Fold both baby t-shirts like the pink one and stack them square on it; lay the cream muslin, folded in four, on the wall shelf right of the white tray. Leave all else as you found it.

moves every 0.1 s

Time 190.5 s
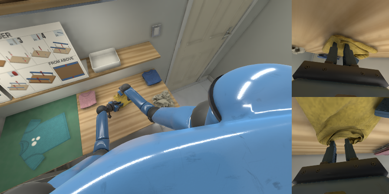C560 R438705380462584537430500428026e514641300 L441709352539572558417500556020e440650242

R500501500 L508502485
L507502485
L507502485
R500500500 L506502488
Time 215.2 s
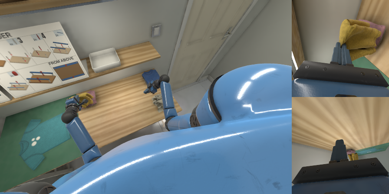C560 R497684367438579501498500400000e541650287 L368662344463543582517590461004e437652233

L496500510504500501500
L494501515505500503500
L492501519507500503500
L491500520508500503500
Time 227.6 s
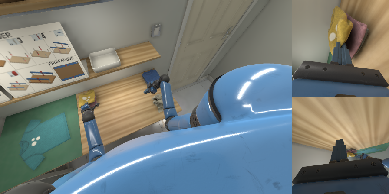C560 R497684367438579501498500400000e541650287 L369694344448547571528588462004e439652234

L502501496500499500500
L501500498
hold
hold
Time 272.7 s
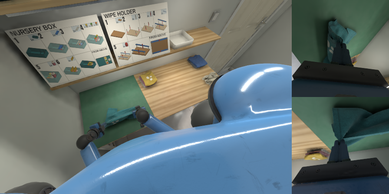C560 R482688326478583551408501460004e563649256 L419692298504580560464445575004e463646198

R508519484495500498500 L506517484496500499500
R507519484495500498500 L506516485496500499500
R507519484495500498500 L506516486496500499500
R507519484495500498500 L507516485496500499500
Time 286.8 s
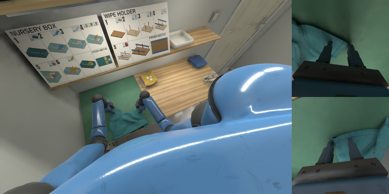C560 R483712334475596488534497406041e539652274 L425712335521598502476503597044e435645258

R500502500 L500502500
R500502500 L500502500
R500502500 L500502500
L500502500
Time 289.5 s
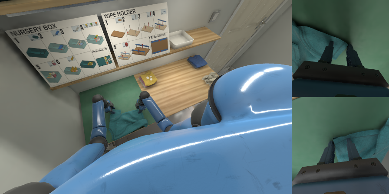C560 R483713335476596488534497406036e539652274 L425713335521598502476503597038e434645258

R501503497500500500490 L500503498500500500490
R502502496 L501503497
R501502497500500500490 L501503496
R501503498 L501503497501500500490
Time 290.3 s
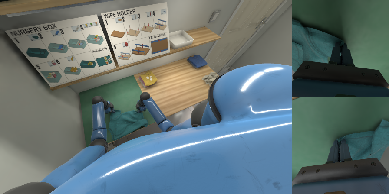C560 R484712332476596488534497406009e540652272 L425713332521598502476504597008e435646256

R501502497500500500497 L501503497500500500497
R501502496 L501502496500500500500
R501502496 L501502496
R502502495 L501503495
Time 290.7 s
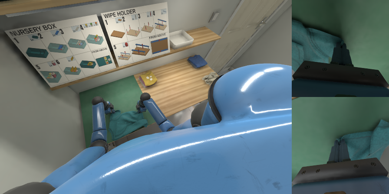C560 R484712331476596488534497406004e541652271 L426713331521598502476503597004e436647254

L501502495
hold
L500503497
hold
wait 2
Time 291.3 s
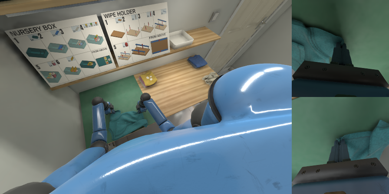C560 R484712331475596488534497406004e541652270 L426713331521598502476503597004e436647253

R502499498 L501497497
R503495498 L502492496
R504491499 L503485497
R505487500 L504480496
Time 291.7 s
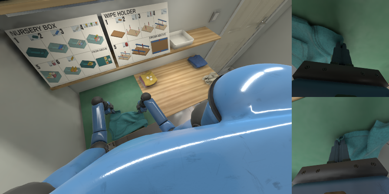C560 R486710330476596487534496406004e542652270 L427709329521598502476503597004e437648252

R505486502 L504478496
R505486503501500500500 L504478497501498500500
R505485504503499501500 L505476498504496501500
R505485505505498502500 L505474497506494502500
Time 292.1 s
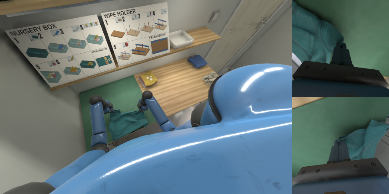C560 R487705331475596489534498406004e543652269 L428700328521598504474502596004e438649248

R505485506505497502500 L505474496506493502500
R505486507505497502500 L504476497506493502500
R503489508505497502500 L503482499507493503500
R501494509505497502500 L502490500506494503500
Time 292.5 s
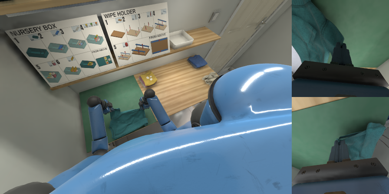C560 R489698335472596496539507408004e543652267 L430689327515597517463489592004e440650242

R499498511504499502500 L500497506505496502500
R497500514503500501500 L497502512504499501500
R495502517503500501500 L493505518504500501500
R495503518503500501500 L490507523504500502500
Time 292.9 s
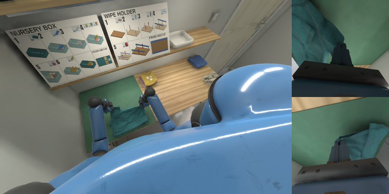C560 R489697340470596500540513409004e542652270 L429688331512596524460483590004e440650242

R494503518503500501500 L490508524504500502500
R494503517502500501500 L491509523504500502500
R494504515502500501500 L492510519503500501500
R495505512503500501500 L493510516503500501500
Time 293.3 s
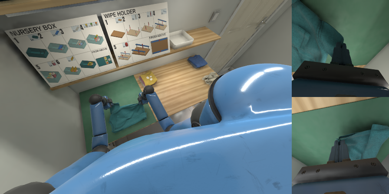C560 R486699348469595504540517410004e540652274 L425693342510595529461477589004e438649248

R495506511503500501500 L494512514503500501500
R496507511502500501500 L495514513502500501500
R496510511502500501500 L495516512502500501500
R496512511502500501500 L495518512502500501500
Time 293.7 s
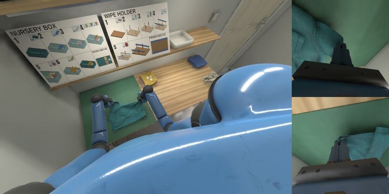C560 R484703353467594507539520410004e538652277 L423700348509594532461473588004e437648252

R496513510502500501500 L496519511502500501500
R496513509502500501500 L496519509502499501500
R497510506502500501500 L497516506502499501500
R499507504 L498511504502500501500
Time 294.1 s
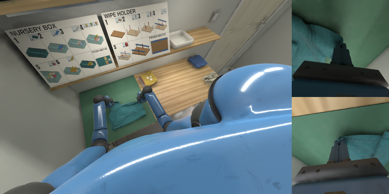C560 R482708357466594509539523411004e537651279 L421707351508594534461471587004e437647254

L499506501
R500500500 L500501500
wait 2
R500500500
L500499499
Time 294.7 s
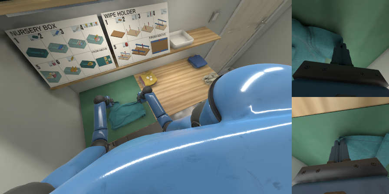C560 R482710357466593510539524411004e537651280 L421709352507593536461470587004e437647254

R500498500 L501495497499500500500
R500496500499500499500 L502490494497500499500
R500495499498500499500 L504485490496500498500
R499494499498500499500 L505483487496500498500
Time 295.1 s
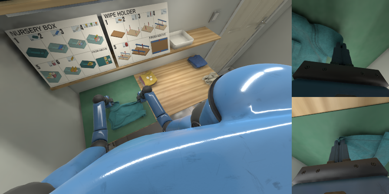C560 R482709357467594509539522411004e537651281 L421706350508594533461473588004e437647253

R500495499498500499500 L506484486495500498500
R500496499498500499500 L507485485495500498500
R501496498497500499500 L507486484495500498500
R501496497497500499500 L507487482496500498500
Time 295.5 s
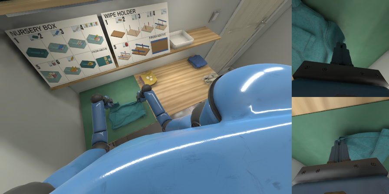C560 R482706357468595505540518410004e536651282 L424698343511596525460481590004e438648251

R501497497497500499500 L507487482496500498500
R501498496498500499500 L508489481496500498500
R502498495498500499500 L508492480496500498500
R502499495497500499500 L508496480496500498500
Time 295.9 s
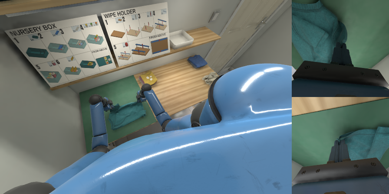C560 R482705355470595501540514409004e536651282 L428694334514597520460487591004e439649246

R502500496497500499500 L508501480495500498500
R501501496497500499500 L509504481495500498500
R501501496497500499500 L509507481496500498500
R501502496497500498500 L508510481496500498500
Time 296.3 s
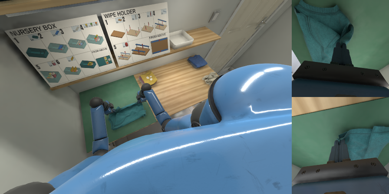C560 R483706353471596497540509409004e535651283 L431695326517598514459494591004e440651241

R502502495497500498500 L508512481496501498500
R502502495498500499500 L508512482496501498500
R501503496498500499500 L507512483495500498500
R501504496497500499500 L507513484495500498500
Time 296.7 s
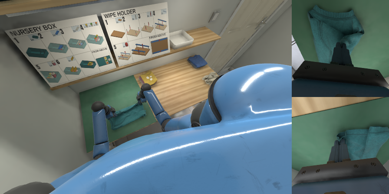C560 R484707351473596493540505408004e535650284 L435700318520598507460502592004e442651236

R501504497497500499500 L507516485496500498500
R501505497498500499500 L506516487496500498500
R501504498498500499500 L504512490497500499500
R501503498 L503509493498500499500
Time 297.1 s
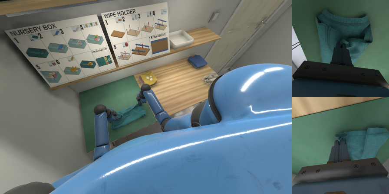C560 R484709350474596490540501408004e535650285 L437706312522598502460507591004e442652233

hold
hold
hold
hold
R500500500500500500516 L500500499500500500516
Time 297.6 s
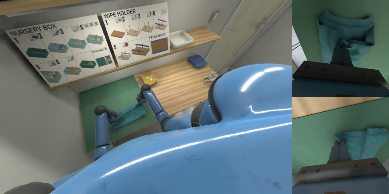C560 R484709350475596489540500408004e535650285 L438708311523597501460509591004e442652233

hold
R500499500
hold
hold
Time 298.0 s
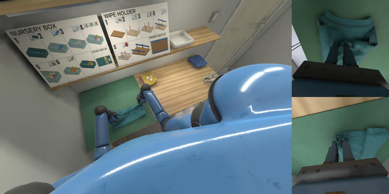C560 R484709350475596489540500408020e535650285 L438708311523597501460509591020e442652233

hold
hold
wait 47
R501499496500499500500 L502498496
R503498491 L505497492500500501500
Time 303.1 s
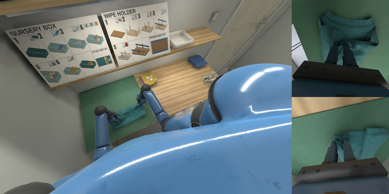C560 R485709349475596489541500409020e535650284 L438708310522597501460509591020e443652232

R506499485 L509498486
R507499480 L511499482
R507500480 L511500480
R507500483 L510500482
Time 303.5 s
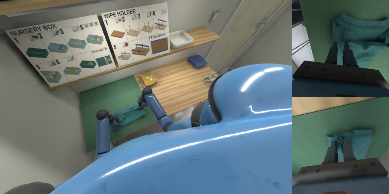C560 R487709342475596489541500409020e538652277 L442707303522598501460508591020e444652225

R506497488 L506497487501499500500
R505493493499500500500 L502493492502499500500
R505486498 L497487494502500501500
R507480500 L494482494503501502500
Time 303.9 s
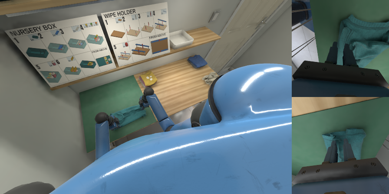C560 R490704338475596489541500409020e540652273 L443703298520598504459505591020e446652218

R508482502500500501500 L492483494503500501500
R508486502500500502500 L490486495503500501500
R508489503500500502500 L489488495502500501500
R509490504500500502500 L488489496502500501500
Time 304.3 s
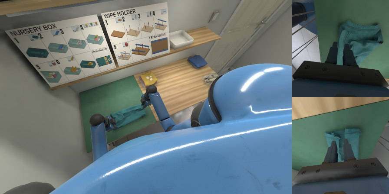C560 R493699339472596489541501409020e541652273 L439697296519598508459501591020e447652215

R509490504500500502500 L486490496502500501500
R510490505500500502500 L485490496502500501500
R511492505500499502500 L484490495502500501500
R511492505500500502500 L482491495502500502500
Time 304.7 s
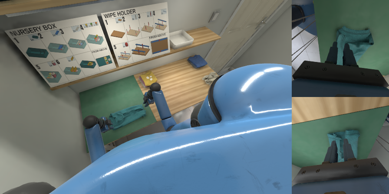C560 R498694342469594489541503409020e541652273 L431692294518598511459497591020e448652214

R511493505500500503500 L481493496502500502500
R512494506 L480494496502500501500
R513496506500500502500 L477495496502500501500
R513497506500500502500 L477496497502500501500
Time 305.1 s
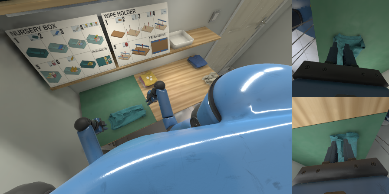C560 R504692344465593489541504409020e542652274 L422690292516598515459493591020e449652215

R511498504500500502500 L482497498502500501500
R508499503 L487498498
R504500501 L493499499
hold
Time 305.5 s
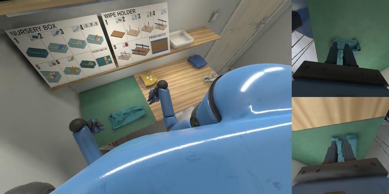C560 R507691345464593489541505409020e542652274 L417689292515597516460491591020e449652217

R500500500
L500500500
L502500500500499500503
R502502499501496499500 L511500500500496499500
R503504498501492497504 L522499501500492499505
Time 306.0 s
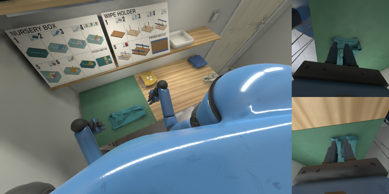C560 R507692345466593488545505411020e542652274 L420689292515597517455492589020e450652216

R504506497502489496500 L533499502500488498500
R505507496503486495506 L541500502500485496503
R504507496503485494500 L544500503499484496500
R503506496502485494500 L544499505499484496503
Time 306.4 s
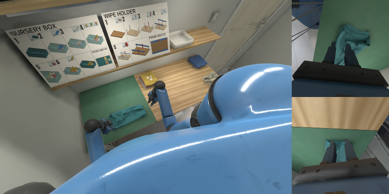C560 R509695343476596486563504422026e541652275 L438689293515597519436495577030e449651208

R502505496502485494500 L542499508500483496500
R502505497503485494504 L542500510500483496503
R502503497503486496500 L541500513500485496500
R501502497502486498500 L540500515500486497500
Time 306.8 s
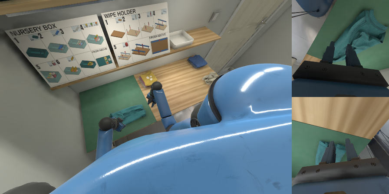C560 R510697342487598485579501438030e541652275 L457689298515596523419499559033e444651206

R500502497502487501500 L540502517501487498500
R500502496503488503503 L541503518501489498504
R499501496503489503500 L541504518501489499500
R498501496502489503500 L540505517502489499500
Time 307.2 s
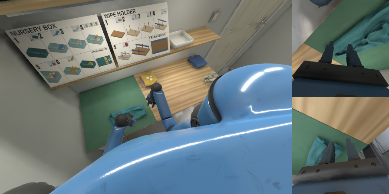C560 R509698340486598486589506454033e541652273 L475691306511596527410499543037e442652215

R497501496502488503500 L540507517502490499500
R496501496502488503500 L540508518501490499504
R495501496503489503500 L540508518501489499500
R495500496503489503503 L538508517502489499500
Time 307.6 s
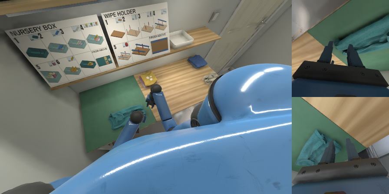C560 R508698338484598488595512471033e542652271 L492695314508595530404499528041e446652227

R495500496502491502500 L530507513501492499500
R496500497501494501500 L519504508501495499500
R498500499500497501500 L509501503
hold
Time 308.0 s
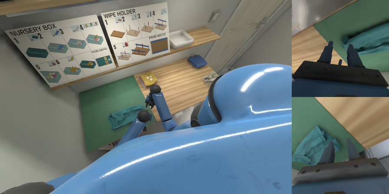C560 R506698338483598487597514479036e542652270 L499696317506595532402499521041e450652233

hold
L499500500
hold
hold
B500499501
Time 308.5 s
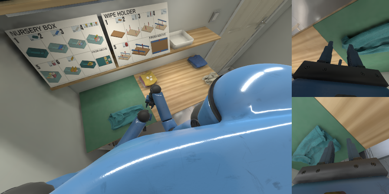C560 R506698338483598487597514479036e542652270 L499697317506595532402499522041e450652233

B499496507
B498489518
B496480531
R502500500 B495472544
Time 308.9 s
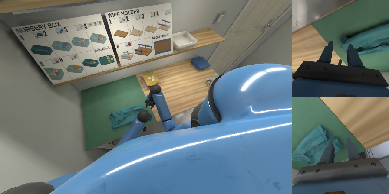C560 R507698338483598487597514479036e544652271 L500696317507595532402500522041e452652233

B494466554
L503500501 B494461562
B494457568
B494455572
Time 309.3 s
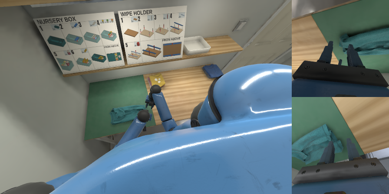C560 R506698338483598487597514479036e542652271 L499696317506595532402499522041e450652233

B493454573
B493455572
B494457568
B495461563
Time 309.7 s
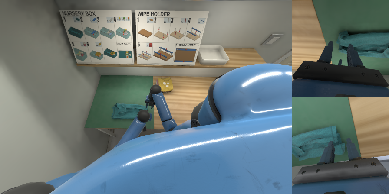C560 R506698338483598487597514479036e543652272 L499697317506595532402499522041e453652232

B495466555
B495472545
B496480533
B497488521
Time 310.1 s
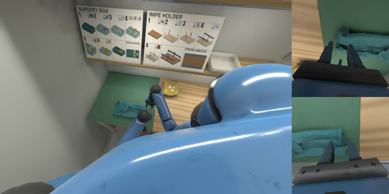C560 R506699337483598487597514479036e541652270 L499697316506595532402499522041e450652232

B499495509
hold
hold
hold
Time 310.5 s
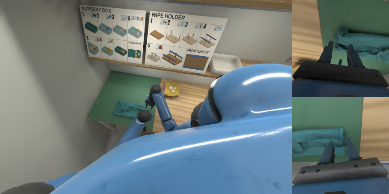C560 R506698338483598487597514479036e542652270 L500697317506595532402499522041e451652233

hold
hold
R500503500499500499500 L501500500500500500503
R498505499499500498500
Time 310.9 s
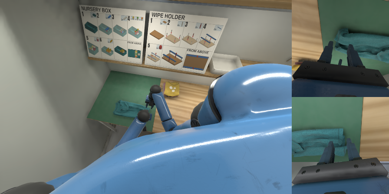C560 R506699338484598487597513479036e542652271 L499697317506595532402499522041e450652233

hold
R499501500
L500500500
hold
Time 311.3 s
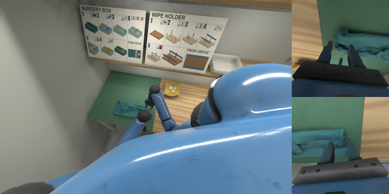C560 R506700338485598486597512479036e542652271 L500697317507595532402499522044e451652233

hold
L500500500
hold
hold
